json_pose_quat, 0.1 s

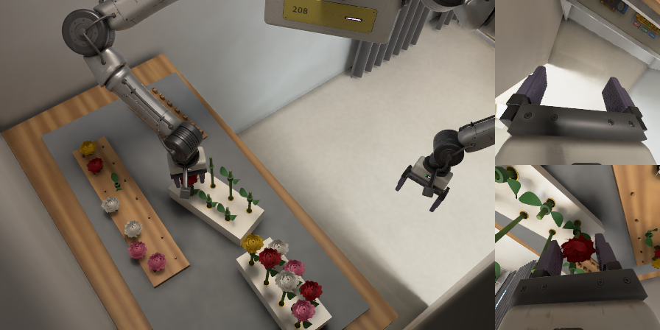R 362 -283 984, 0 0 -100, 44 -90 0, 55. L 253 338 957, 31 -14 -94, -42 -91 0, 94. Base. Camera 1001 1 2131, -53 -10 -84, -22 98 2
{"right": {"position": [0.362, -0.283, 0.984], "rotation": [0.000, 0.975, 0.224, 0.000], "gripper": 0.055}, "left": {"position": [0.253, 0.338, 0.957], "rotation": [0.038, 0.962, -0.213, 0.167], "gripper": 0.094}, "base": [0.000, 0.000, 0.000]}

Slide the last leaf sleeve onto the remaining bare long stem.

{"right": {"position": [0.362, -0.284, 1.006]}, "left": {"position": [0.253, 0.338, 0.956]}}
